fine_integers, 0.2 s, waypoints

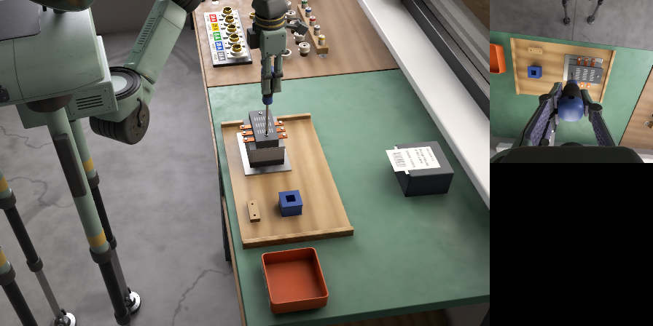R 571 -108 275, 0 0 -100, 4 100 0, 31. Base. Camera 219 -1094 1012, 20 69 -69, 96 -30 -1
57068,-10817,27478,692,31379,-24,3078,0,0,0

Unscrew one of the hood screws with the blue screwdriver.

57185,-10636,27178,-7312,30525,-144,2164,-2,-3,0
